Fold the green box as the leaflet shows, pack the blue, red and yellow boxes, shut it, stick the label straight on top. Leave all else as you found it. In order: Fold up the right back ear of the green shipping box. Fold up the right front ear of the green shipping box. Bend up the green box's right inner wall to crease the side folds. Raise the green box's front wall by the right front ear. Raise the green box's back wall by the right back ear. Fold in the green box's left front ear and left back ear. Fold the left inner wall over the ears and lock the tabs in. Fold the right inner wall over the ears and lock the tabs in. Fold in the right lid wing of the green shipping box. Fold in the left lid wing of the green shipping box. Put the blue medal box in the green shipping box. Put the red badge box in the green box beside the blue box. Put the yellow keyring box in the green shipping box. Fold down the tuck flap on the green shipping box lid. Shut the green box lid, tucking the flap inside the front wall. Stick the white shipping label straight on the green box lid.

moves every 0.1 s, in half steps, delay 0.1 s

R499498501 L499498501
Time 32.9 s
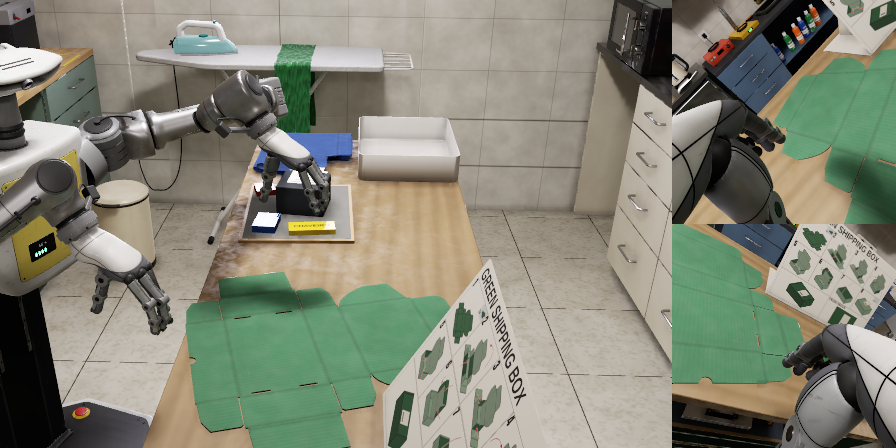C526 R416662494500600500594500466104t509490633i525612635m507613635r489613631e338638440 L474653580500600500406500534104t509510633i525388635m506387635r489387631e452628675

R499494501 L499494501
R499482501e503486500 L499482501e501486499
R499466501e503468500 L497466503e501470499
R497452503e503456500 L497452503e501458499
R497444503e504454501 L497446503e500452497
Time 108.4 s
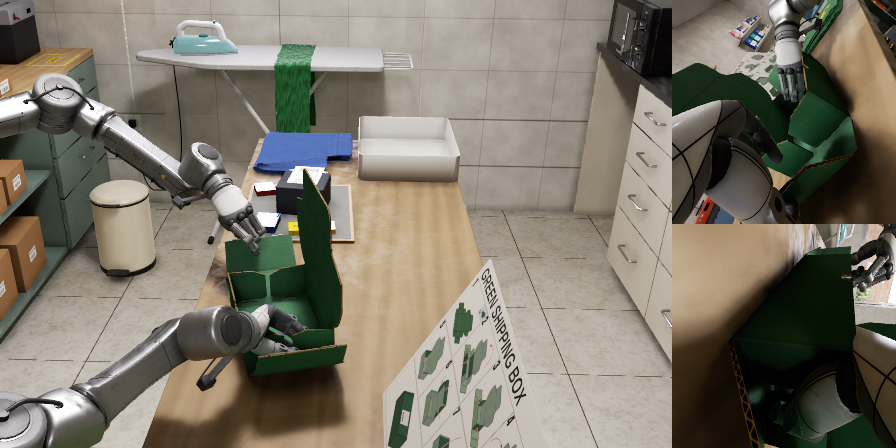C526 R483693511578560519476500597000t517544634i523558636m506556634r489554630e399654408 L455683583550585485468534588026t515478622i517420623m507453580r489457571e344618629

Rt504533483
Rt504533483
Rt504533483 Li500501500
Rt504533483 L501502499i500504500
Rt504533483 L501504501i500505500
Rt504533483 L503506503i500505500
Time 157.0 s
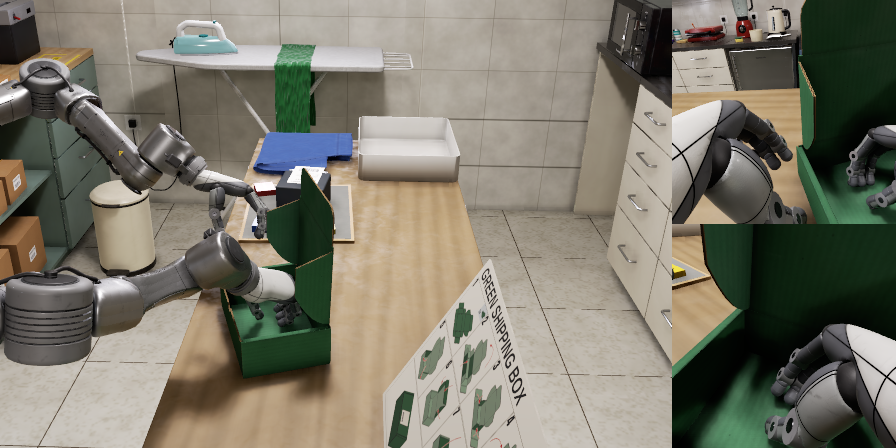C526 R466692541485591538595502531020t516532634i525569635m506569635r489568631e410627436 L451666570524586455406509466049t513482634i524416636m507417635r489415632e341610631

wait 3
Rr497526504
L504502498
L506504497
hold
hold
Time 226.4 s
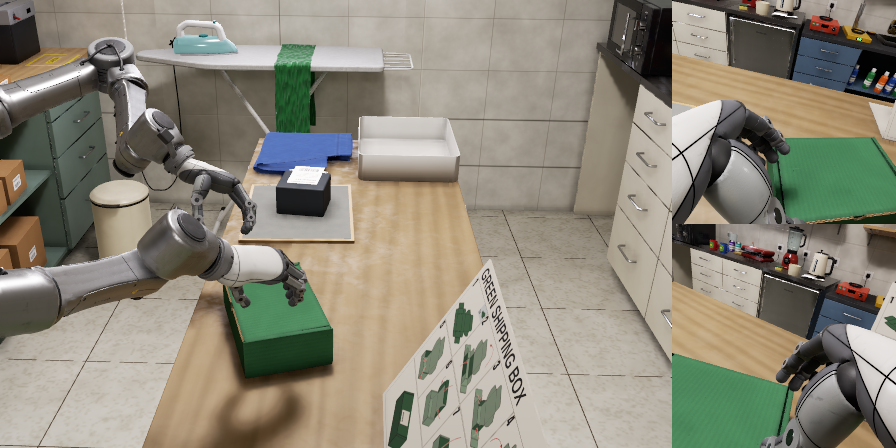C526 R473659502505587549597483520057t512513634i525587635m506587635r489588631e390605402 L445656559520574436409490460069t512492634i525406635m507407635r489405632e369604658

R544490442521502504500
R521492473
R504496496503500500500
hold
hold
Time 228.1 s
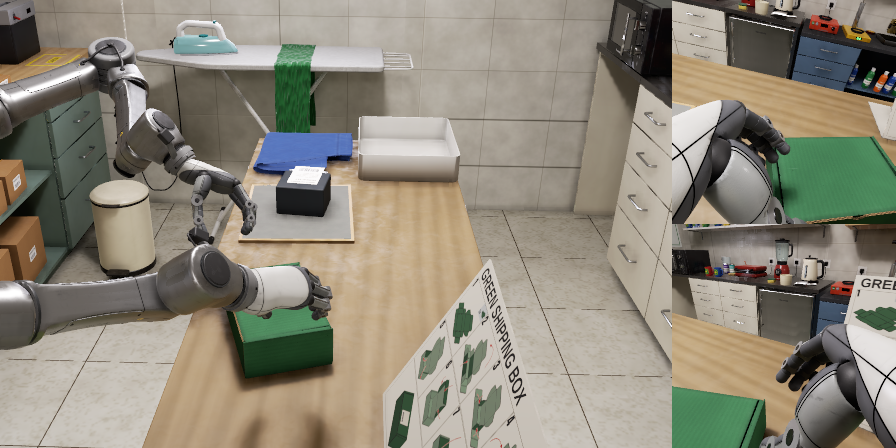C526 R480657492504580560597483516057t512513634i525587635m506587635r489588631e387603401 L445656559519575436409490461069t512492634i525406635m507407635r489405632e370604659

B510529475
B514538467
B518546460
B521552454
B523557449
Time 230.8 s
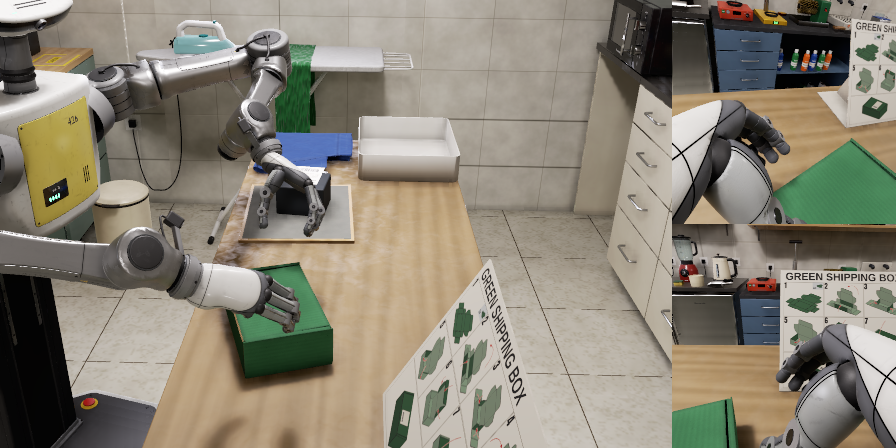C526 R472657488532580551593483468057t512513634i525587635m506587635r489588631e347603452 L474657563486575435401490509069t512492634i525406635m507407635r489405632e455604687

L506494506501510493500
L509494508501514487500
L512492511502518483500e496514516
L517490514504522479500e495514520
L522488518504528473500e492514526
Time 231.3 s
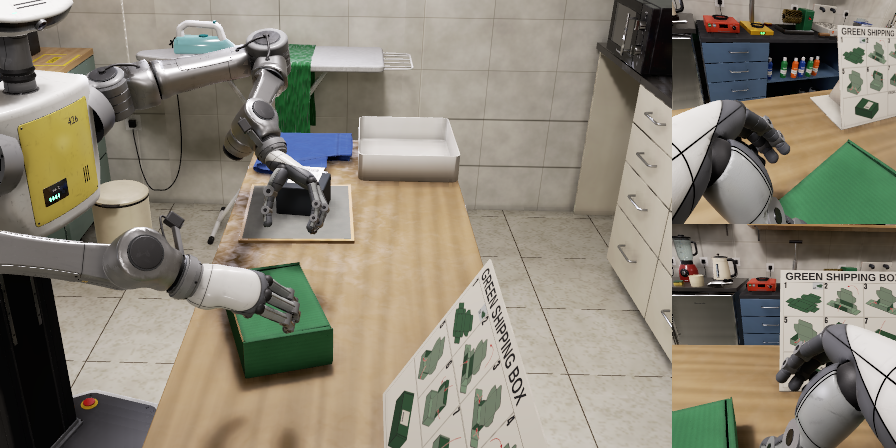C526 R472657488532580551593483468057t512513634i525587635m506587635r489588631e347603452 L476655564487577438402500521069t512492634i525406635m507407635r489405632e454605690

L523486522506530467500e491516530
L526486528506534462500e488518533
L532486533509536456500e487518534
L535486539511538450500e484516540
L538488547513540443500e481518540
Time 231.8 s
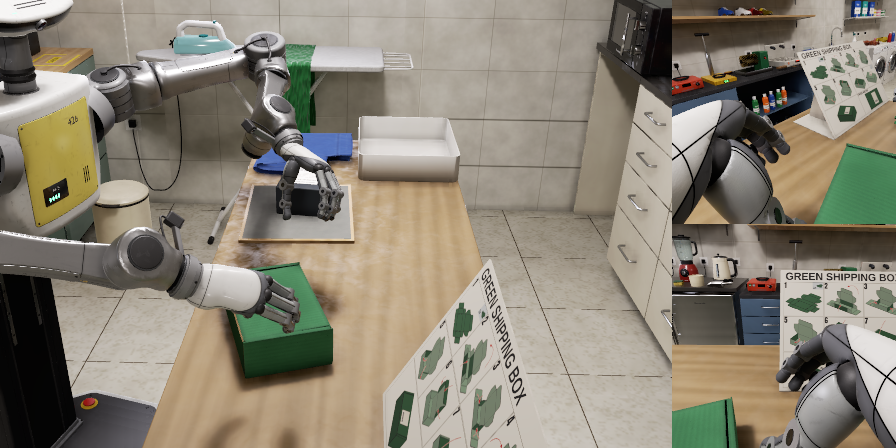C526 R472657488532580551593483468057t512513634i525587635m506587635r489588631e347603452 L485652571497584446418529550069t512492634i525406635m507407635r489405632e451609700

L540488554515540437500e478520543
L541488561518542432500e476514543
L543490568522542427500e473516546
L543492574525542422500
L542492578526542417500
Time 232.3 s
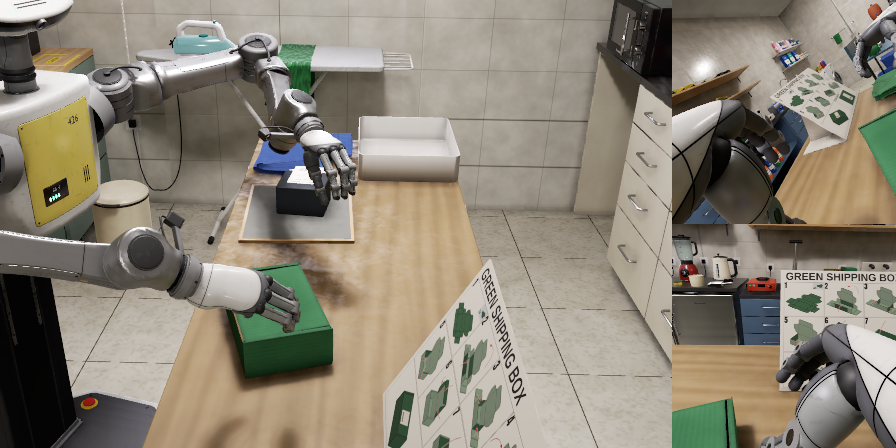C526 R472657488532580551593483468057t512513634i525587635m506587635r489588631e347603452 L497649587532584456472553580069t512492634i525406635m507407635r489405632e443612713

L539492584529542414500
L535492588533542413500e464506543
L529496591535542411500e461502543
L524496591536542410500e460500542
L515494592536542410500e460500539
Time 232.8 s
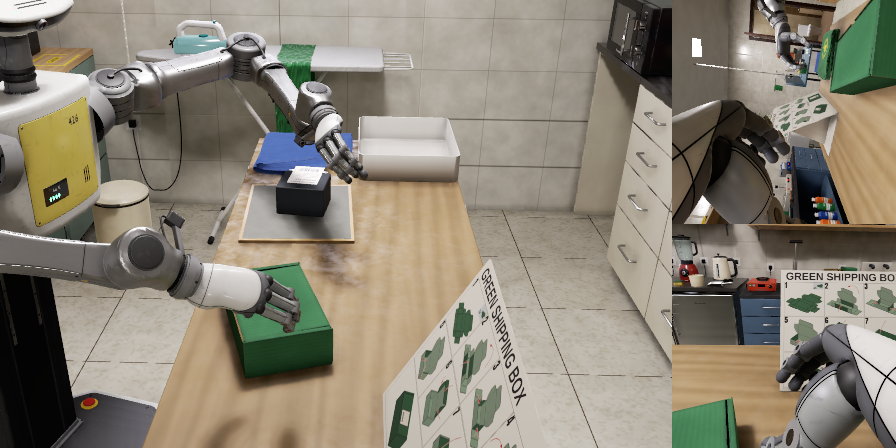C526 R472657488532580551593483468057t512513634i525587635m506587635r489588631e347603452 L509647610572552454541522589069t512492634i525406635m507407635r489405632e433613726

L507498592539544413500e461496535
L498500589539546416500e461490532
L488502588538546420500e461490529
L481502587535548423500e461488526
L472506584535548428500
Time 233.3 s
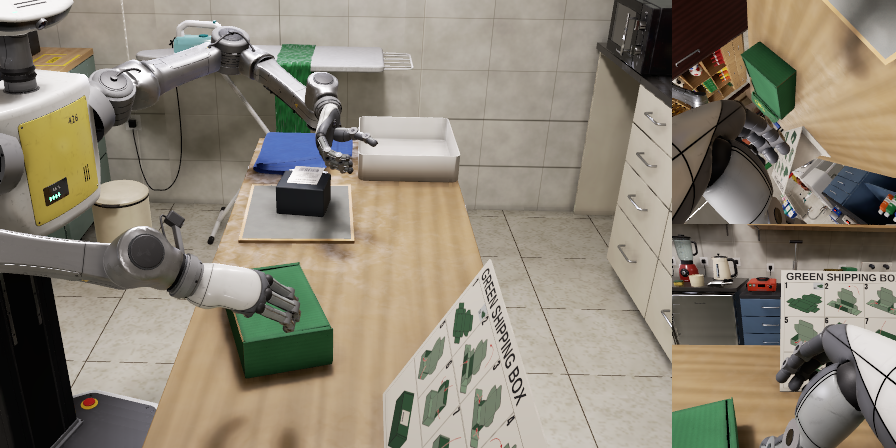C526 R472657489532580551593483468057t512513634i525587635m506587635r489588631e347603452 L509645633573510432563451560069t512492634i525406635m507407635r489405632e421611735

L467508581534548433500
L462508577531548438500
L458510573528548447500
L455510570526548453500
L455510568523546458500
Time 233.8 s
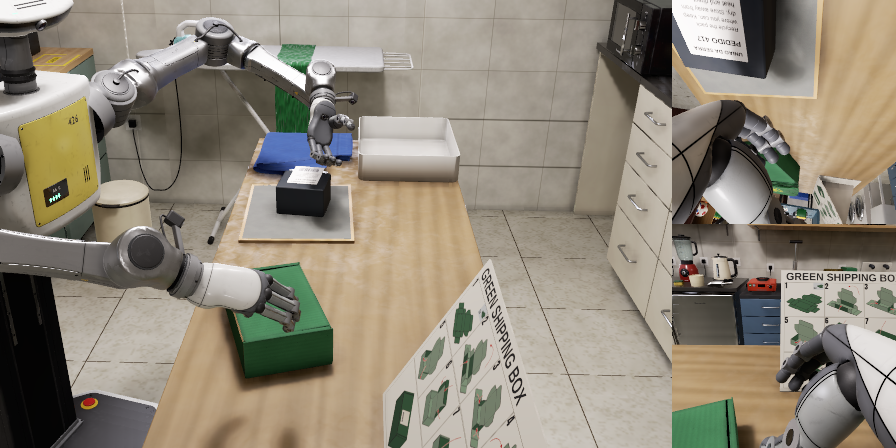C526 R472657489532580551593483468057t512513634i525587635m506587635r489588631e347603452 L498647653538500407539409516069t512492634i525406635m507407635r489405632e410607741

L455508562520542464500
L456508558518540470500
L459506552515536473500
L463504545512532478500
L467502538510526484500
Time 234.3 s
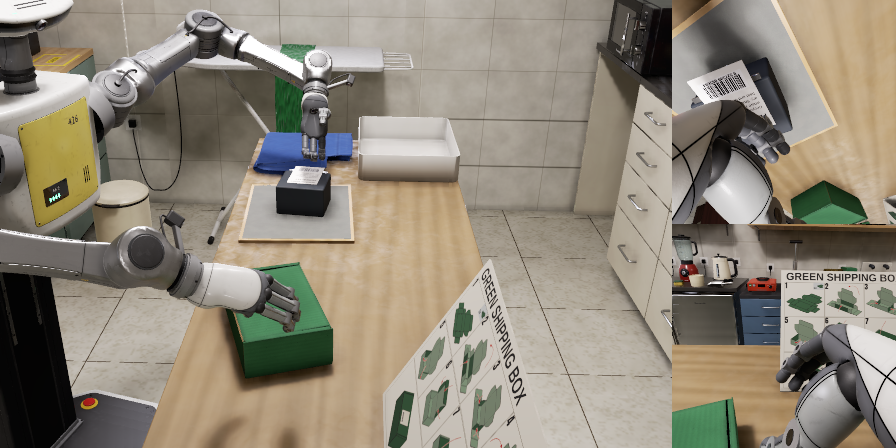C526 R472657489532580551593483468057t512513634i525587635m506587635r489588631e347603452 L486650669503509400511401491069t512492634i525406635m507407635r489405632e404603743

L474502530508520488500
L479502522505516491500
L486500512503512494500
L492498506
hold
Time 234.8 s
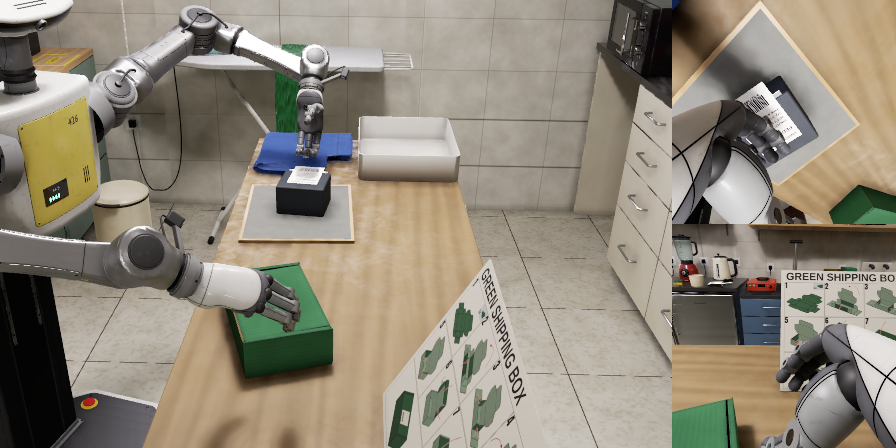C526 R472657489532580551593483468057t512513634i525587635m506587635r489588631e347603452 L480651675489514402501401486069t512492634i525406635m507407635r489405632e402601744

hold
L499498499
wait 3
L496498499
hold
hold
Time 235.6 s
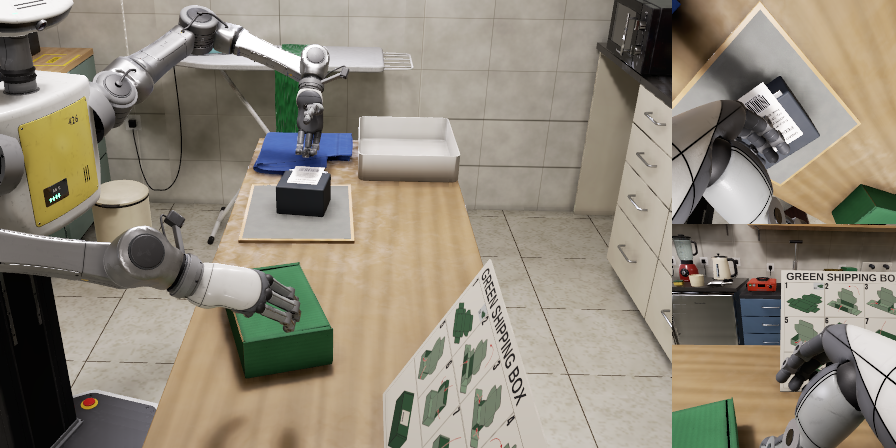C526 R472657489532580551593483468057t512513634i525587635m506587635r489588631e347603452 L480651675489514402501401485069t512492634i525406635m507407635r489405632e401601744

hold
Rt501504500i500496500m500497500r500496500 L504512537501510499500t501496500i500503500m500504500r500503500
Rt501505500i500495500m500495500r500495500 L512526575500518497500t501492500i500507500m500507500r500506500
Rt501505500i500495500r500495500 L516536593499522499500t502490500i500510500m500510500r500509500
Rt501504500i500495500m500496500r500495500 L516540590499522499500t502489500i500511500m500511500r499511500
Rt501504500i500495500m500496500r500495500 L512552575500518497500t502490500i500511500m500511500r499511500
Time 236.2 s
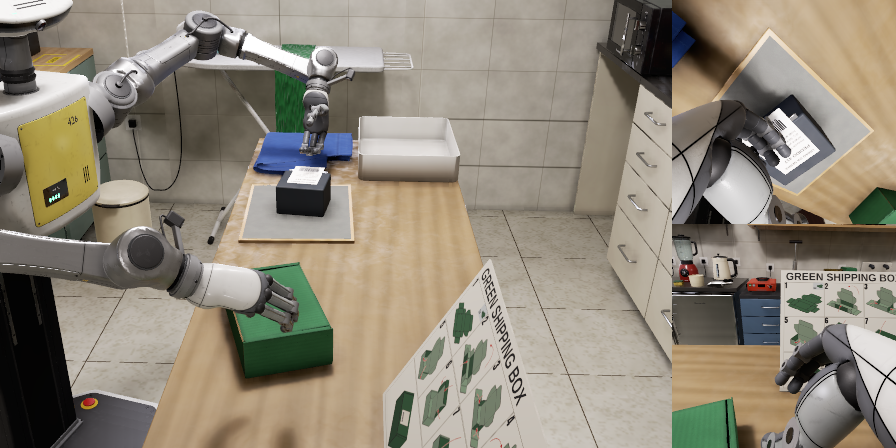C526 R472657489532580550593483468048t513518634i525582636m506583635r489583631e347603452 L482657691477514404498401486053t513484634i525414635m507415635r489413632e408608742

Rt501504500i500495500m500496500r500495500 L507560554500514497500t501491501i500510500m500505500r500511500
Rt501504500i500495500m500496500r500495500 L501542528t500497500i500505500m500505500r500505500
Rt501504500i500495500m500496500r500495500 Lt500498500i500504500m500504500r500504500
Rt501504500i500495500m500496500r500495500 L496500499i500501500m500501500
Rt501504500i500495500m500496500r500495500 Lt500495499i500504499m500501499
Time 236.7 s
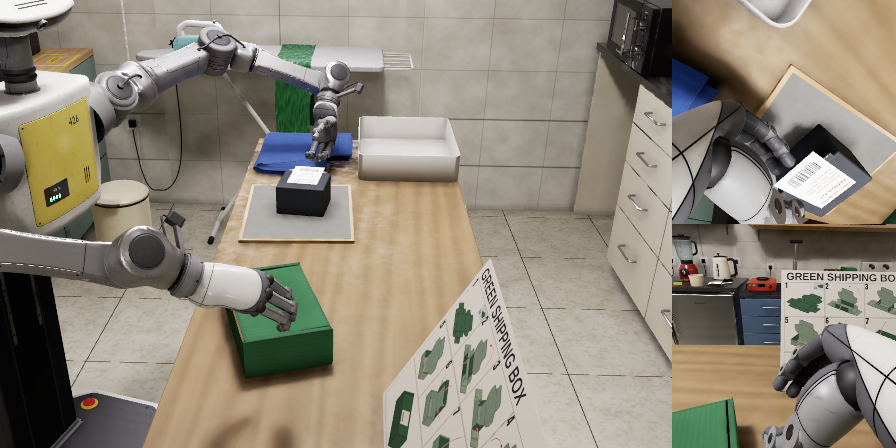C526 R472657489532580550593483468035t514524634i525574636m506577635r489575631e347603452 L484667701469514406496401487033t514475634i525426635m507425635r488425632e412615741

Rt501504500i500495500m500496500r500495500 Lt500499500i500501500m500501500
Rt501504500i500495500m500496500r500495500 L499498499500502500500t500498500i500502500
R499500499t501504500i500494500m500496500r500495500 Lt500495499i500503500m500503500
R497500497t501504500i500494500m500496500r500495500 L497498500500500500500t500501500i500499500m500501500
R497498497t501504500i500494500m500496500r500495500 Lt500501500m500499500
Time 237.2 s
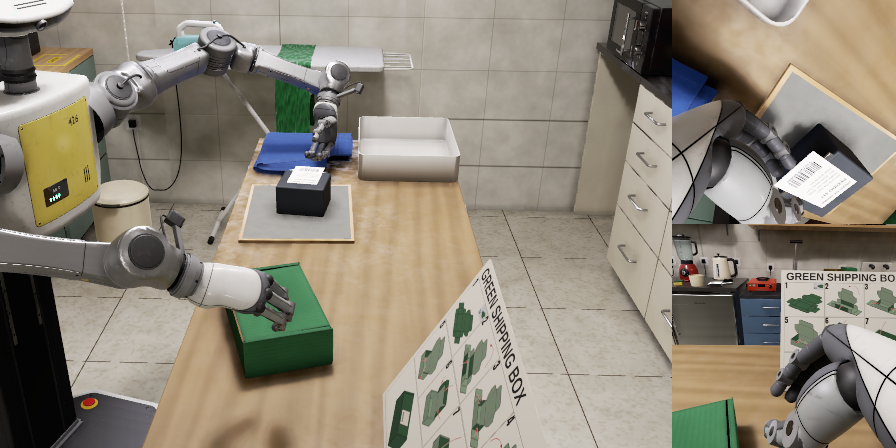C526 R472657489532580550593483468022t515530634i525566636m506570635r489568631e347603452 L484667700468514406495401487026t515470633i525429635m506427635r488426632e412615741

Rt501504500i500494499m500496500r500495500 Lm500499500
Rt501504500i500494499m500496500r500495500
Rt501504500i500495500m500496500r500495500
Rt501504500i500496500m500496500r500495500
Rt501504500i500497500m500496500r500495500 L498508493
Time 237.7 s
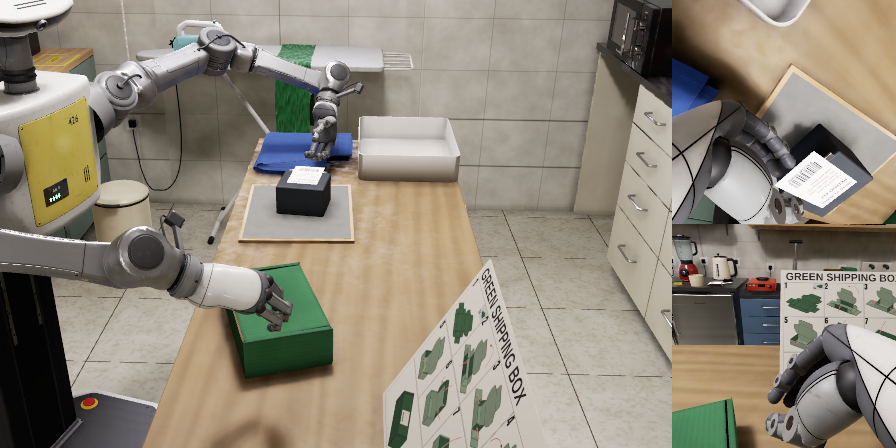C526 R472657488532580550593483468009t516536634i525558635m506564635r489560632e347603452 L484667701469514406496401487030t515472634i525426635m507426635r488426632e412615741

Rt501504500m500496500 L495534482
Rt501504500m500496500 L491552466500502500500
Rt501504500m500496500 L488544455
Rt501504500m500496500 L485526455
Rt501504500m500496500 L485510466
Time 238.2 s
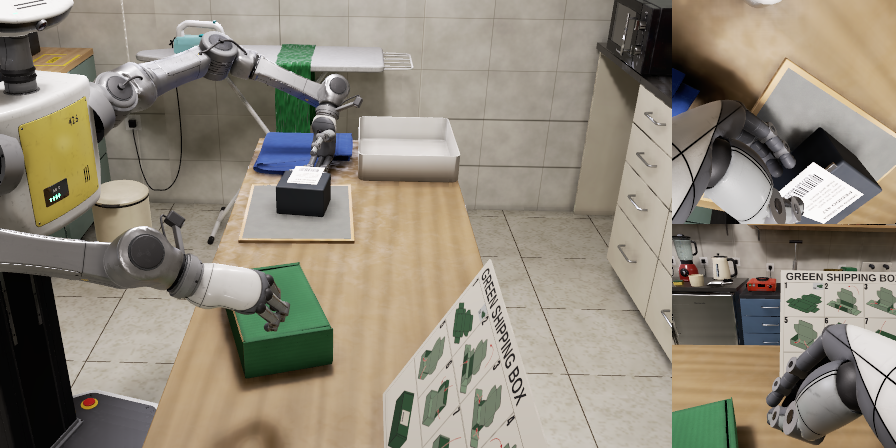C526 R472657488532580550593483468000t517542634i525555635m506558635r489556632e347603452 L482677693467514406496401487030t515472634i525426635m507426635r488426632e413618741

Rt501504500 L490502479
Rt500506498i499496499m500499499
Rt502518493i497489496m500496498 L497498497
Rt503525488i496484493m500493496
Rt501516494i497489496m500496498
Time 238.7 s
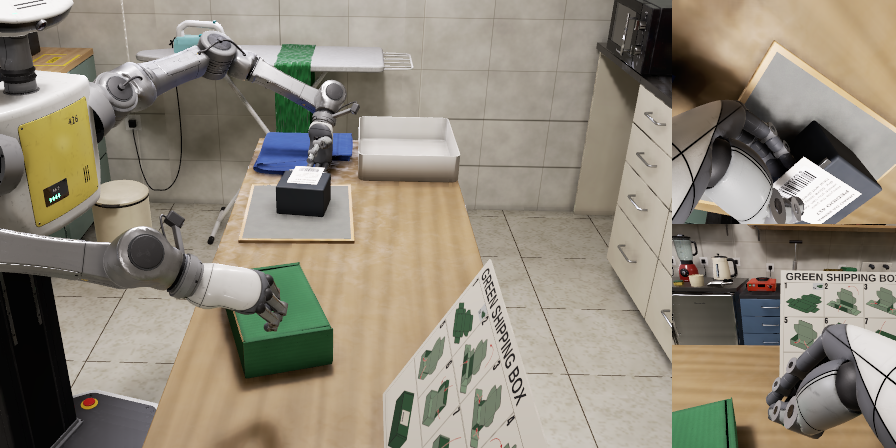C526 R472657488532580551593483468000t518546633i525555636m506554634r489556632e347603452 L481678689468514406496401487030t515472634i525426635m507426635r488426632e412617741

Rt501505498i499495498m500499500 Lt500498500i500502500m500503500r500504500
Rt500499500i499498499m500501501 Lt501496501i500505500m500505500r500506500
Ri500498499 Lr500506500
Lt501496500i500505500m500505500r500506500
Lt501495500i500505500m500505500r500506500
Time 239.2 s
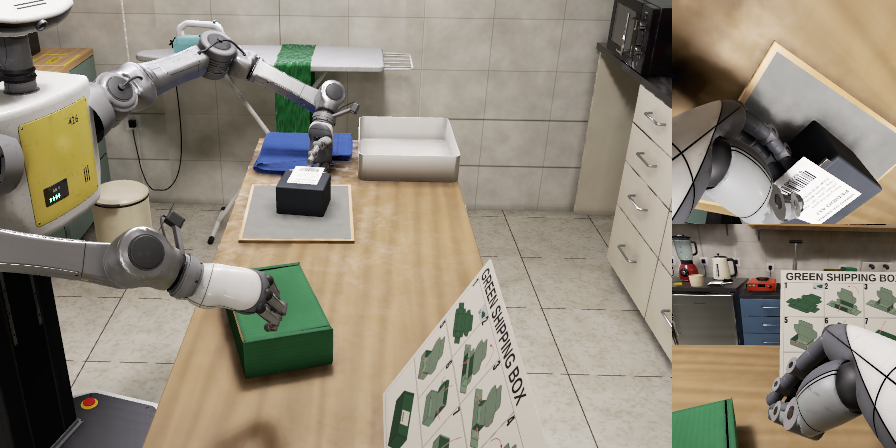C526 R472657488532580550593483468000t518545634i525556636m506554635r489556632e347603452 L481678689468514406496401487021t515468634i525431635m506432635r488432632e412617741

Lt501495500i500505500m500505500r500506500
Li500505500m500505500r500506499
Lt501496500i500505500m500505500r500506499
Lt501495500i500505500m500505500r500506500
Lt501495500i500505500m500505500
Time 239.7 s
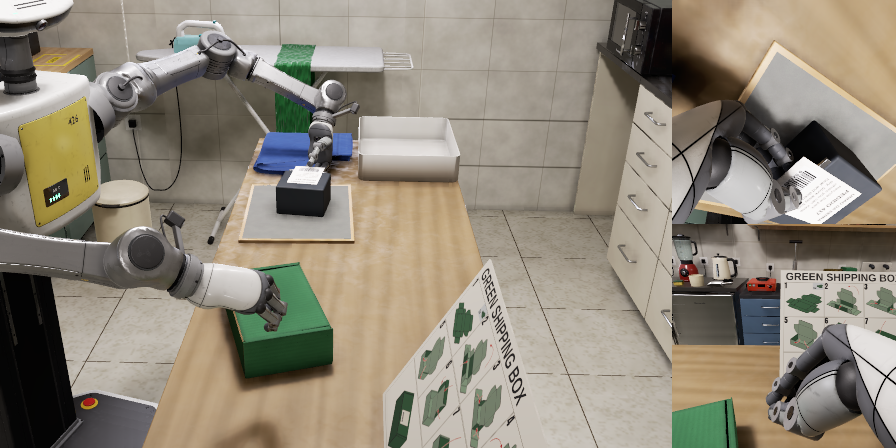C526 R472657488532580550593483468000t518545634i526556636m506554635r489556632e347603452 L481678689468514406496401487006t517462634i525439636m506440635r488442631e412617741

Lt501495500i500506500m500505500r500503500
Lt501495500m500504500
Lt501495500
Lt500496498i499502499m500501499r500503500
Lt501491496i499505497m500502498r500504500
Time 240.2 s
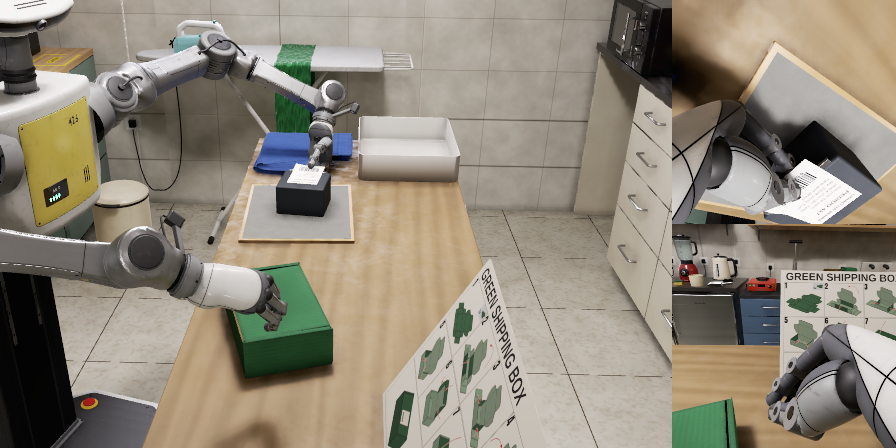C526 R472657488532580550593483468000t518545634i526556636m506554635r489556632e347603452 L481678690468514406496401487000t517457635i525443636m507444636r488445631e412617741

Lt501486494i498509496m500504497
Ri499497499 Lt501486495i498508497
Lt501487495
Lt501488495
Lt501488496
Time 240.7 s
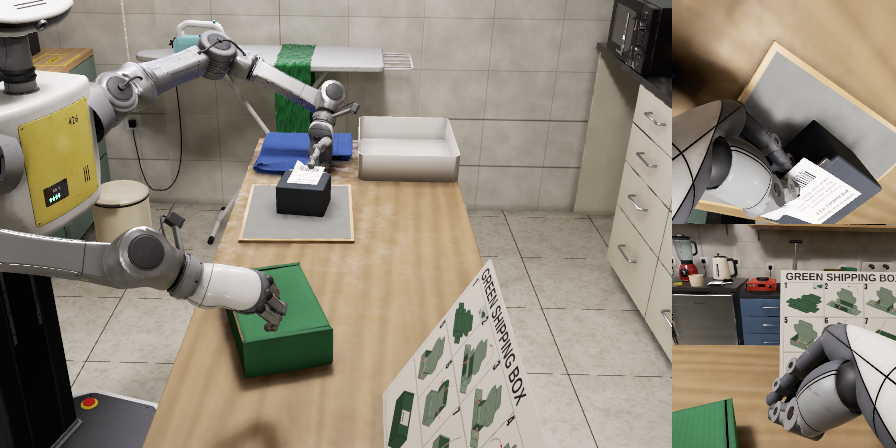C526 R472657488532580551593483468000t518545634i525555636m506554635r489556632e347603452 L481678689468514406496401487000t517456634i524444635m507444635r488448631e412617741

Lt501488496
Lt501488496i499507497
L499496501t501488496
L500496506t501488496
L502492513t500488495
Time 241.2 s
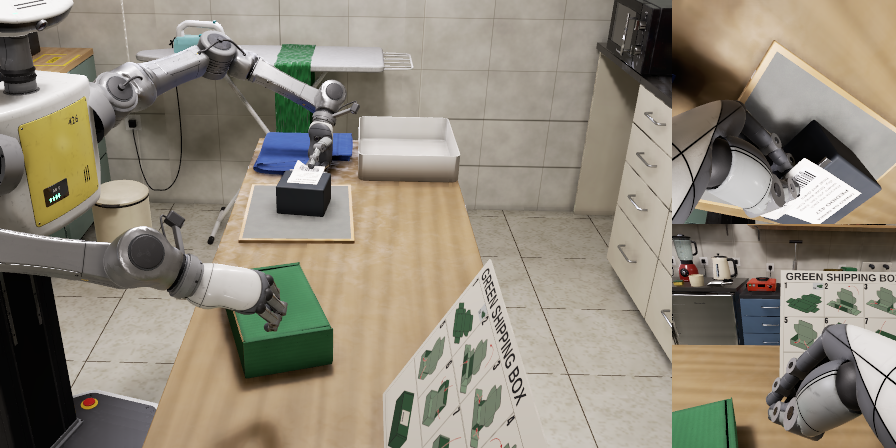C526 R472657488532580551593483468000t518545634i525555636m506554635r489556632e347603452 L481677690468514406496401487000t517456634i525444635m507444635r488448631e412617741

L503486517t500488496
L505478521t500488495
L503468517t500488495
L500454511t500488495
L500442506t500488496
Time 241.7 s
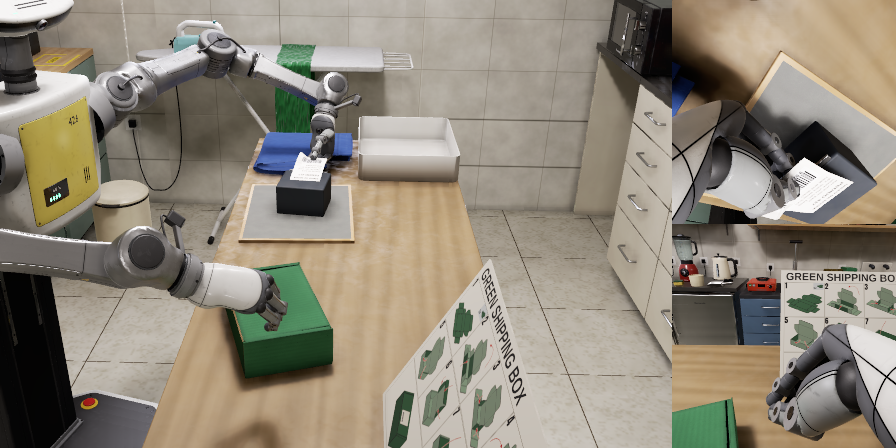C526 R472657489532580550593483468000t518545634i525555636m506554635r489556632e347603452 L482671694468514406496401487000t517456633i525445635m507444635r488448631e412615741

L497434494500498500500t500488496
L492428473500490500500t500488496
L489434445501482501500t500488496
L484458418501472501500t500488496
R497500503500496500500t500503499i499497499 L481480404500466503500t500488496
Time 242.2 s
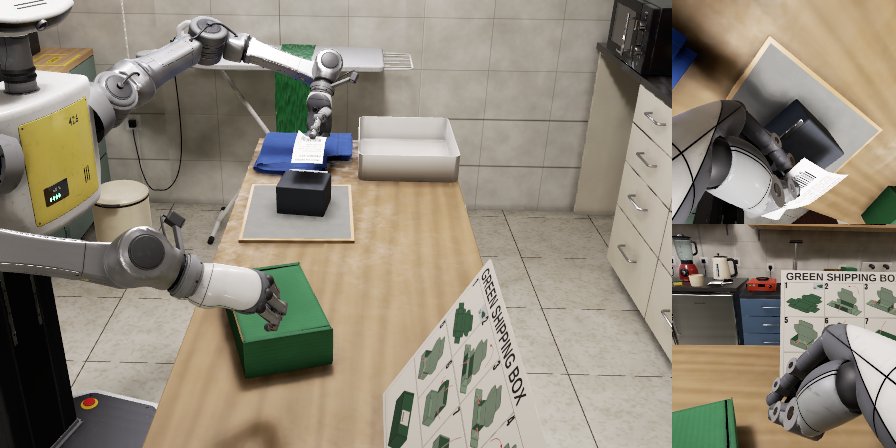C526 R472657488532580551593483468000t518545634i525555636m506554635r489556632e347603452 L481656684480515403498401485000t517456634i525445635m507444635r488448631e405606743

R500500511501488501500 L482492411500468503500t500488495
R503500517504480501500 L484496424500472503500t500488495
R505498518504478501500e539450520 L487498430500474503500t500488495
R505496521501478501500e534480513 L487498427501474501500t500488496
R502498527501476501500e528520502 L485496423501474501500t500488496
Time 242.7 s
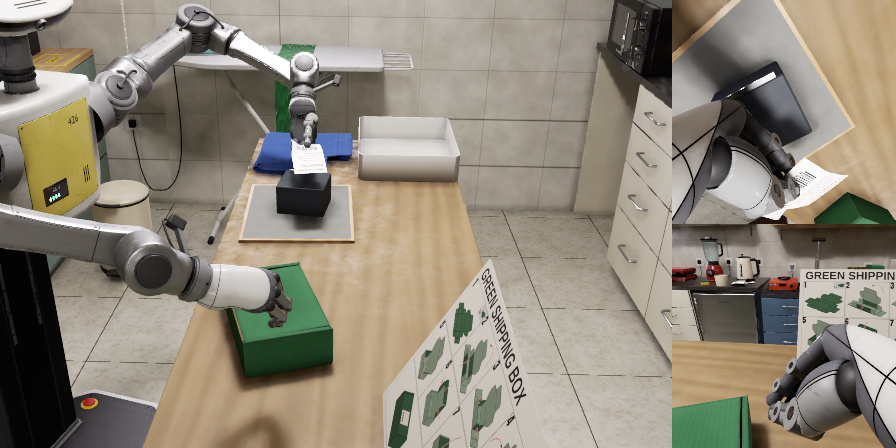C526 R473657493523579557597484483000t518545634i525555636m506554635r489556632e353595456 L479655663505516401504401484000t517456633i525445635m507444635r488448631e399599744

R501498531504470501500e527548495 L482496414503472503500t500488496
R502498532506466503500t500502499e532562495 L481496401503466503500t500488496
R505498535506464503500e542556502 L480496390502462504500t500488496
R505498535506464503500e548552507 L479498389502462504500t500488496e556518479
R507496537506464503500 L479498389502464504500t500488496
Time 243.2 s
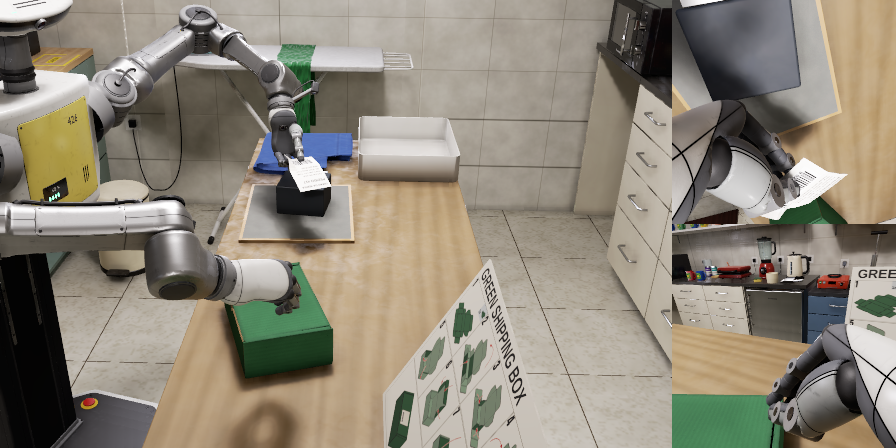C526 R474657502503576564598486512000t518544633i525555636m506554635r489556632e362608455 L475654636534518408512402485000t517456634i525445635m507444635r488448631e406601742

R505498535506466503500 L479498392502464504500t500488495
R505498535507466501500 L480500393503462506500t500488495
R505498535507466501500 L482502392504462504500t500488495
R505498538506464503500i500498499 L484502389504462504500t500488496
R505498538506464503500 L486500387502460504500t499488496
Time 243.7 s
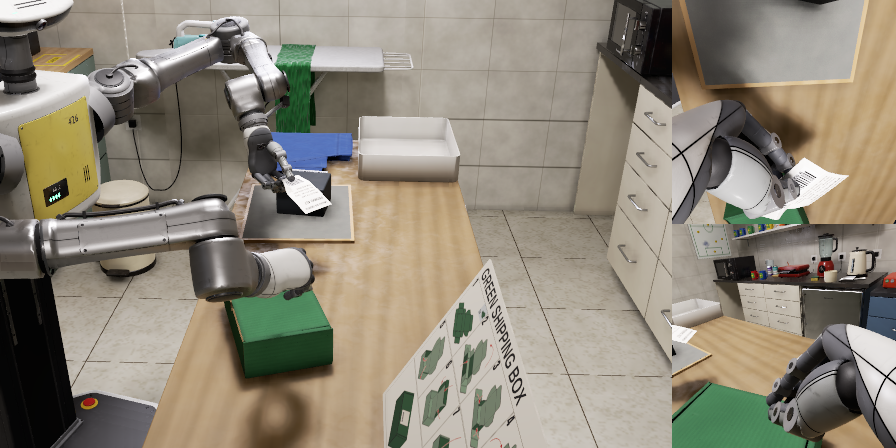C526 R475657512480573566590486542000t518544633i525555635m506554635r489556632e376617461 L471655608562521424519403488000t517456634i525445635m507444635r488448631e434605723

R505498538506464503500 L484500389502458504500t499488496e622508340
R505498538506464503500e572536549 L482502389502458504500t499488496
R507498539504464501500 L480504387504460504500t499488496i499506498
R505500541506466503500 L482508386504460504500t499488496
R504496537504470501500 L483512387502460504500t499488495
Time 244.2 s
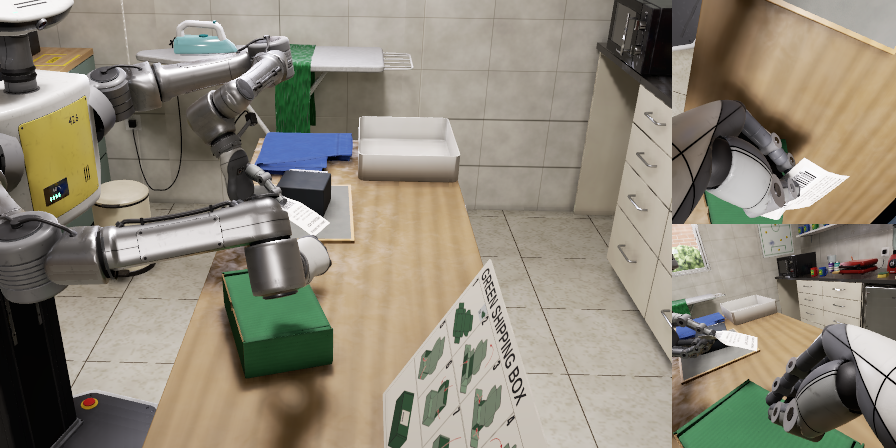C526 R476657521458569560572485568000t518545633i526555635m506554635r489556632e394624473 L468656578584524451525403494000t517456634i525444635m507444635r488448631e459607676

R499496521503484500500t500503500i499497499 L482514389502462504500t499488495
Rt500503500 L482514389502462504500t499488495e500514326
R494498500500500500500 L480514387502462504500t499488496e483508335
Rt500503499 L483514387502462504500t499488496e471516345
Rt500503499 L487516389502464504500t499488496e458520353
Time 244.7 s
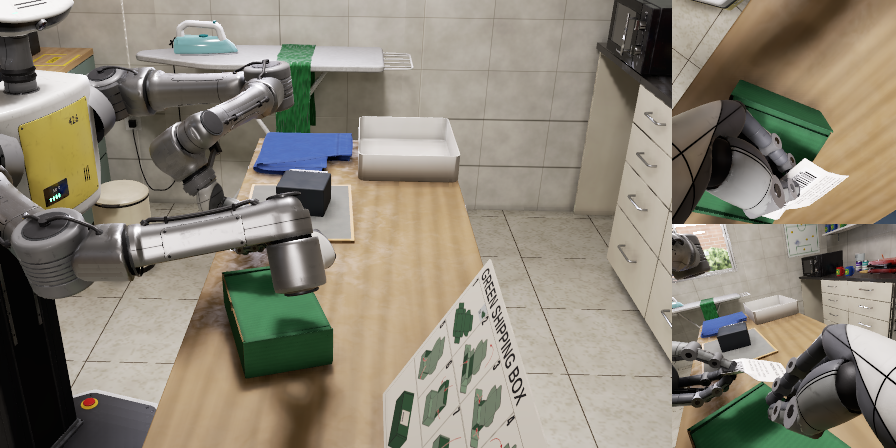C526 R476656523454568557567484573000t518545634i526555635m506554635r489556632e398625476 L464660549595528484528404502000t517456634i525444635m507444635r488448631e457610630

Rt500503499 L489516390502464504500t499488495e445522357
L489516390502464504500t499488495
L488512408500470503500t499488495
Rt500502499i499497499 L493506452500484500500t499488496
L500502492t499488496
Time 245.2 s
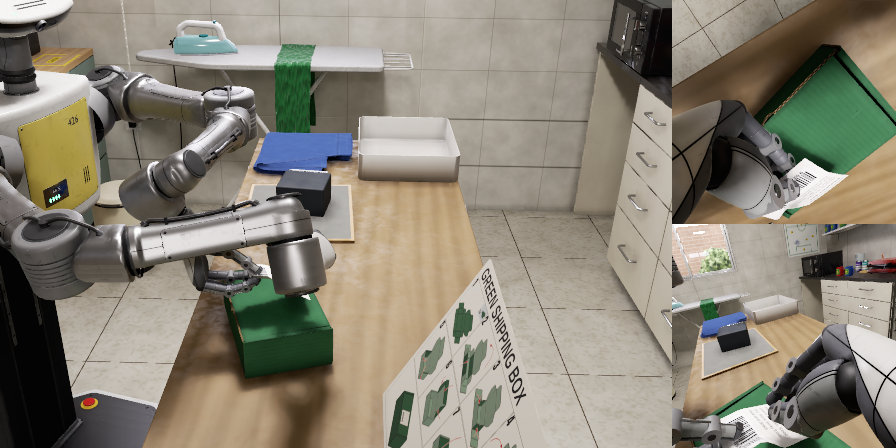C526 R476656523454568557567484573000t518545634i526555636m506554635r489556632e398625476 L461663525595530512529405508000t517456633i525444635m507444635r488448631e441614598

Lt499488496
Lt499488496
Lt499488496
Lt499488496
R496496502 Lt499488495
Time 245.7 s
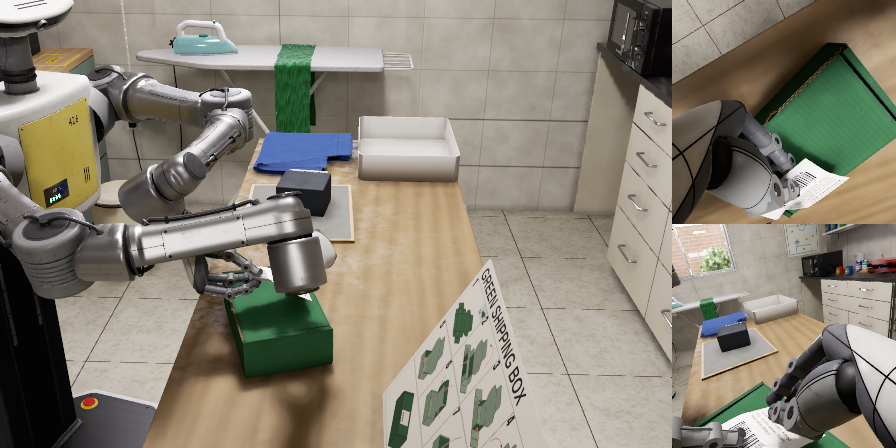C526 R476656523454568557567484573000t518545634i525555636m506554635r489556632e398625476 L461664525595530511529405508000t517456634i525444635m507444635r488448631e442614599

Lt499488495
Lt499488496i498507497
Lt499488496
Lt499488496
Lt499488496
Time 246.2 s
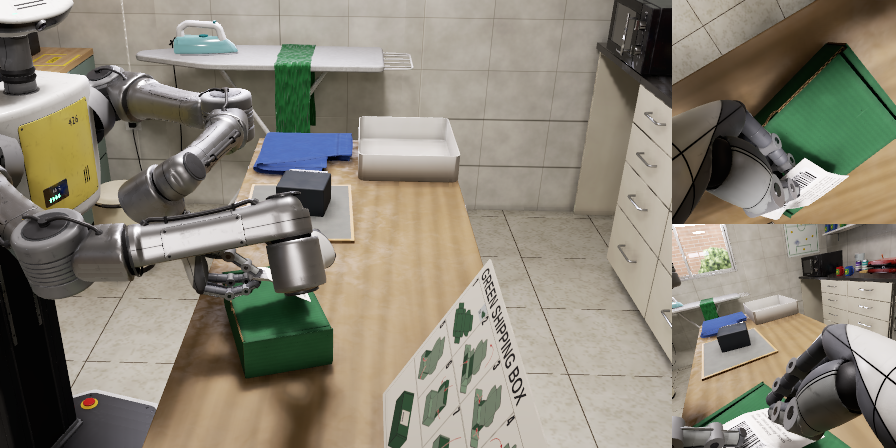C526 R476656523454568557567484573000t518545634i525555636m506554635r489556632e398625476 L462664525595530511529405508000t517456634i525445635m507444635r488448631e442614599

R495504509 L502504507499500504500t499488496
R492510517 L505508513496498510500t499488496
R491514524e503520503 L506508514496498513500t499488496
R491514524e503526503 L506506508495500514500t499488496
R491514521 L502504504495500514500t499488495
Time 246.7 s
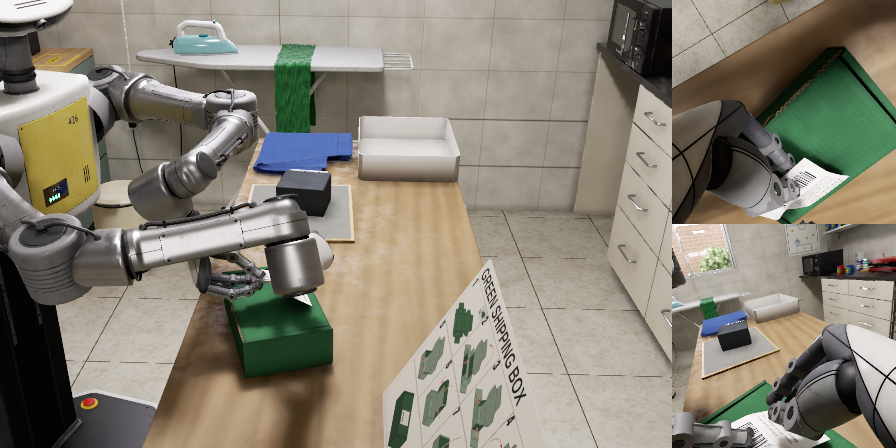C526 R475659527454568557567484573000t518545634i525555636m506554635r489556632e396628475 L463666527592538511537408511000t517456634i525444635m507444635r488448631e444616602

R492516520 L496508502496500513500t499488495
R493516519 L493508502496500513500t499488495
R492520517 L493508502495500514500t499488496
R495520514 L496508502495500517500t499488496
R495522511 L496508502495500517500t499488496
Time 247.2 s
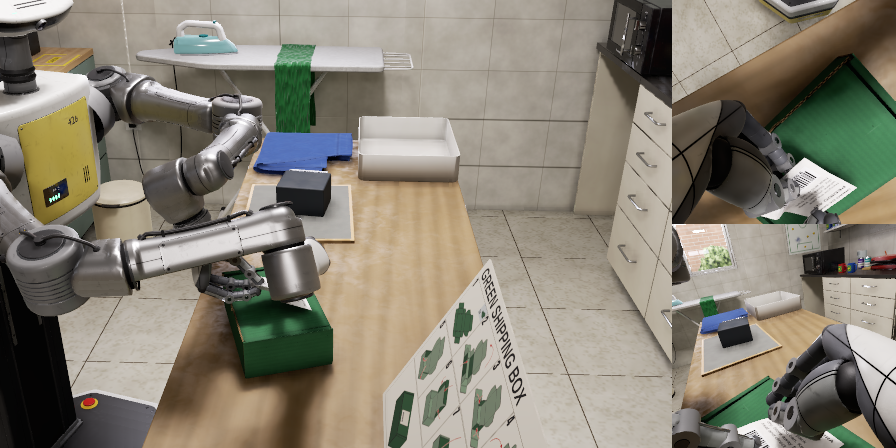C526 R474665531454568557567484573000t518545634i525555636m506554635r489556632e395632475 L461669527586551509549414515000t517456634i525445635m507444635r488448631e446619605

R496524507 L497506503496500510500t499488496
R497524503 Lt499488496
R499522501 Lt498488496i499506498
R497520503 L500498503t498488496
R497518503 L504498504t498488496
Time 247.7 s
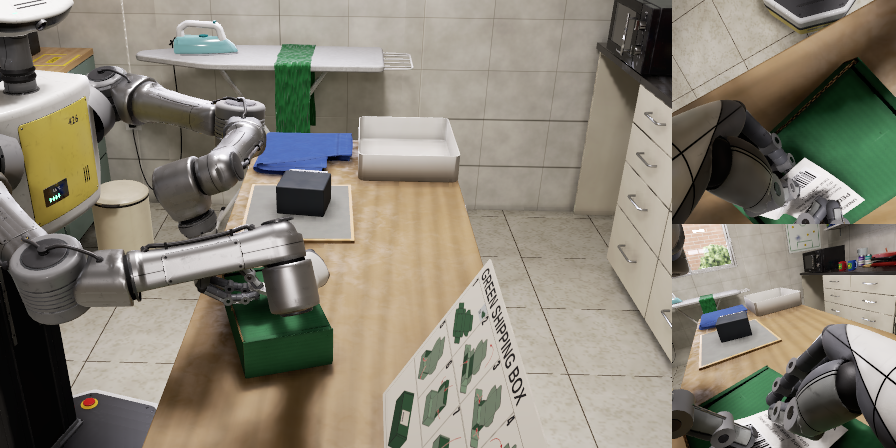C526 R473671532454568557567484573000t518545634i525555636m506554635r489556632e395636475 L461670527583555508553417516000t517456634i525444636m507444635r488448631e447621606

R497516503 L504498504t498488495
R499512504 L502498504t498488495
R497514503 Lt498488495
R499514501 Lt498489496
Lt498488496
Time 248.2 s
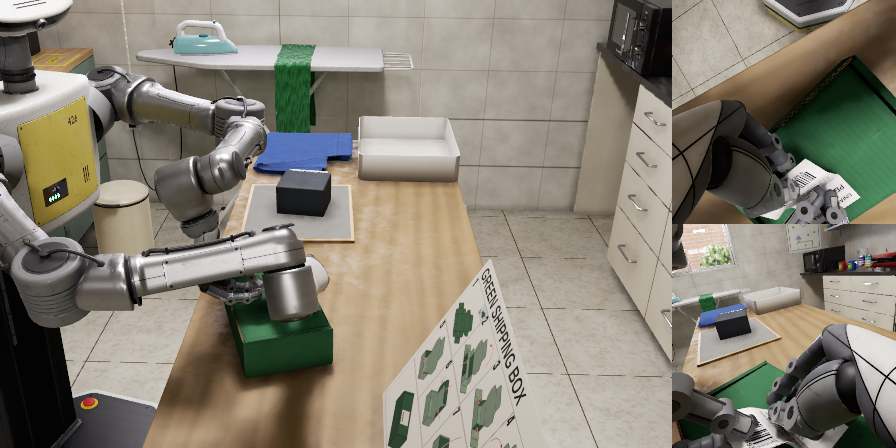C526 R474673532454568557567483573000t518545634i525555636m506554635r489554630e396637476 L462670527583555508553417516000t517456634i525444636m507444635r488448631e447621606

Lt498488496m499504499
Lt498488496
Lt498488495i498507497
Lt498488495
Lt498488496
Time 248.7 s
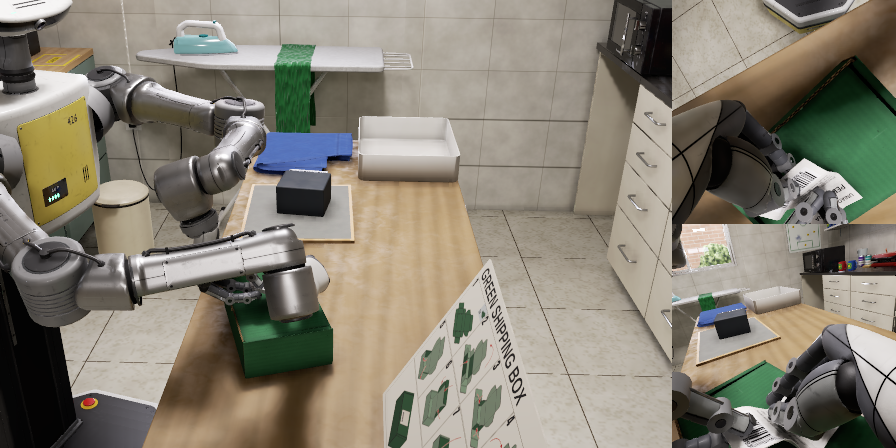C526 R474673532455568557567483573000t518545634i525555636m506554635r489552629e396637476 L462670527583555508553417516000t517456634i525444635m506444635r488448631e447621606

L502498504t498488496
Lt498488496
L502500504t498488495
Rt500507498i498495498m500499499 Lt498488495
Rt501512496i498492497m500498499 Lt498488495
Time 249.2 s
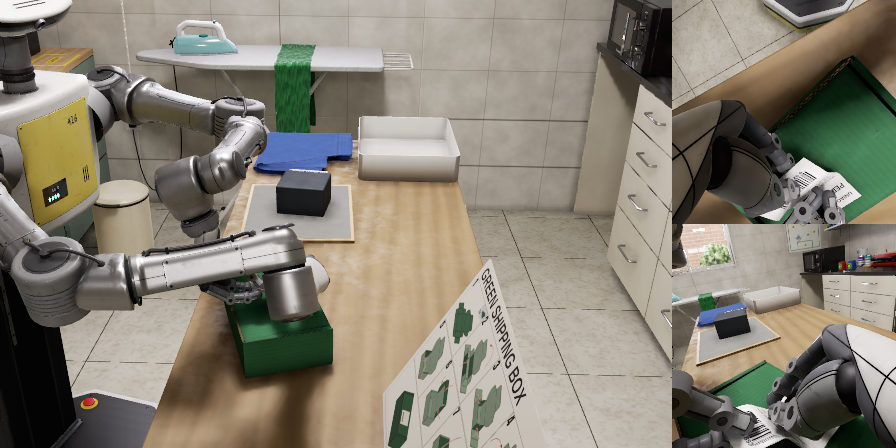C526 R474673532455568557567483573000t518545634i525555635m506554635r489552629e396637476 L462670527583555508553417516000t517457634i525445635m506444635r488448631e447621606

Rt501513496i498491497 Lt499492498i499504499m500502499
Rt501512496m500498499 Lt500499500i500501500m500501500
Rt501511496 Lt500501500i500499500m500499500r500499500
Rt501511495
Rt501512495 Li500498500m500499500r500498500
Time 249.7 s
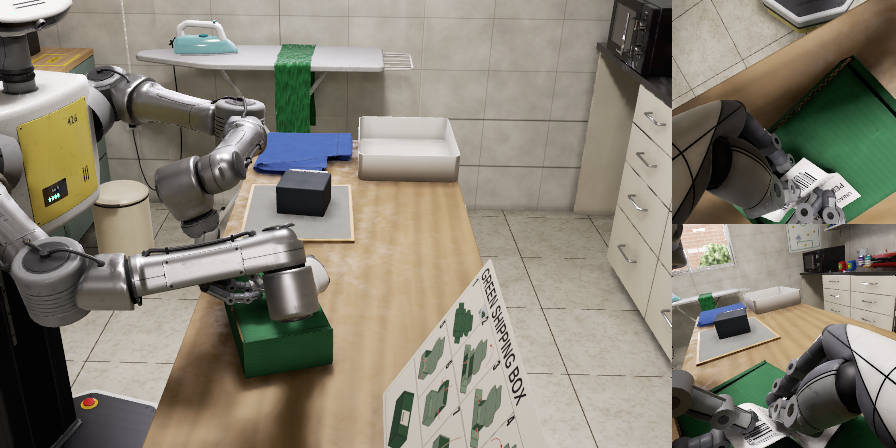C526 R474673532454568557567483573000t518547633i526555636m507554635r489552629e396637476 L462670527583555508553417516000t517458634i524444635m506443636r488448631e447621606

Rt501511496m500497499 Lt500501500i500498500m500499500r500498500
Rt501511496 Lt499504500i500495500m500495500r500496500
Rt501511496 Lt499508500i500488500m500490499r500492500
Rt501512496 Li500487499m500492499r500492499
Rt501512496 Lt499504500i500489500m500495500r500491500
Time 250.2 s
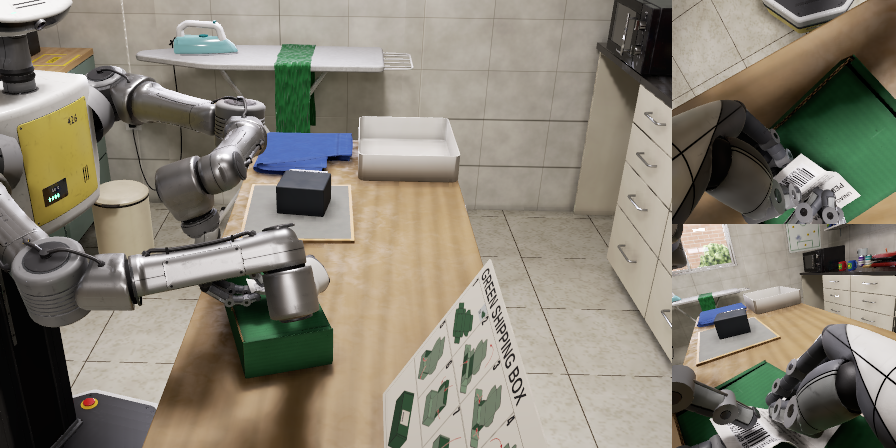C526 R474673532454568557567483573000t518547634i526555636m507554635r489552629e396637476 L462670527583555508553417516014t516465634i524434635m506434635r488440631e447621606

Rt501512495 Lr500493500
Rt501510496i498492497 Li501501501
Rt501509497i498493497m499498499 Li501504500
Rt500501500i499498499m499500500
Rt500501499 Lm500501500
